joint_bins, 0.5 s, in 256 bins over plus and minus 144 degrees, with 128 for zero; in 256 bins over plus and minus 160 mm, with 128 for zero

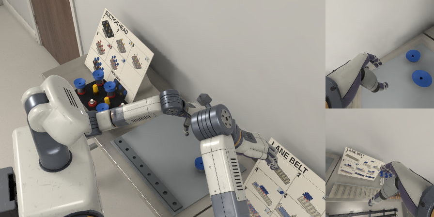R joints 100 34 -58 110 -106 112 -113, 500 -117 519, 0 0 -100, 100 0 0, 96, tips 15 -12 123, 21 106 124, 4 106 125, -13 107 122, -28 104 102. L joints 13 38 -7 107 18 -83 39, 542 383 124, -1 0 -100, -91 -42 0, 60, tips 15 -10 124, 24 -84 126, 6 -85 125, -10 -40 66, -21 -39 60. Torso joints 841. Base. Camera 122 -775 1445, 18 69 -70, 96 -28 -3

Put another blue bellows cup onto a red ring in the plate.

128 128 128 128 128 128 128 255 128 128 128 128 128 128 128 128 128 128 128 128 128 128 128 137 118 118 117 121 131 128 159 128 128 128 128 128 128 128 128 128 128 128 128 128 128 128 128 128 128 128
